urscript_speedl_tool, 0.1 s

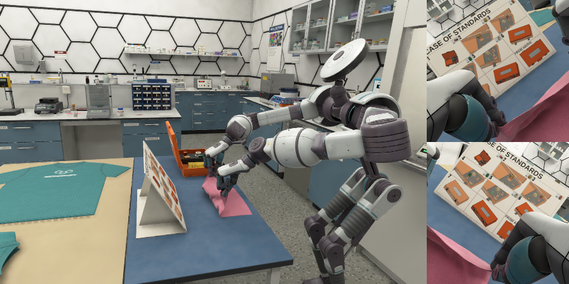R 7 540 1293, -10 99 -8, -91 -12 -40, 0, tips 18 53 153, 27 65 155, 9 55 79. L 64 541 1081, -12 99 3, 99 12 7, 0, tips 13 -60 150, 32 -56 152, 9 -56 79. Base. Camera 1445, 1 28 96, 100 -3 0

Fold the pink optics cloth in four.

speedl(in_tool([0.019, -0.157, 0.046, -0.62, 0.03, -0.01]), a=5) # right
rq_move(255) # right
set_thumb([0.000, 0.000, 0.000]) # right
set_index([0.000, 0.000, 0.000]) # right
set_middle([0.000, 0.000, 0.000]) # right
speedl(in_tool([0.014, 0.143, 0.057, 0.67, 0.06, -0.01]), a=5) # left
rq_move(255) # left
set_thumb([0.000, 0.000, 0.000]) # left
set_index([0.000, 0.000, 0.000]) # left
set_middle([0.000, 0.000, 0.000]) # left
set_base([0.000, 0.000, 0.00])
